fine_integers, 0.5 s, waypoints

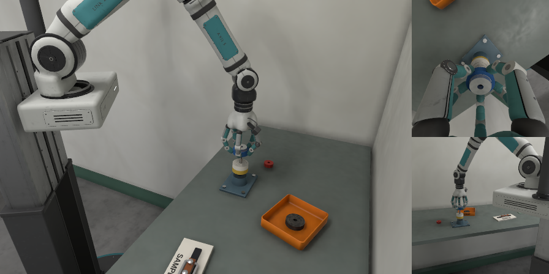R 585 0 997, 0 0 -100, -74 67 0, 48, tips 0 -32 146, 31 -10 146, 19 26 146, -18 26 146, -31 -10 146. Base. Camera 373 -847 1501, 9 88 -47, 99 -11 -1
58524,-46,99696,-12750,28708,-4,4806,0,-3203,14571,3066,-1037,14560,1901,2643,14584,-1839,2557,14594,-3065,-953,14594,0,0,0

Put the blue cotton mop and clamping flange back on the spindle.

58536,-60,98692,-12748,28709,-3,3344,0,-1024,13461,139,99,12932,20,32,12891,-26,-40,12890,35,-152,12894,2,-3,1
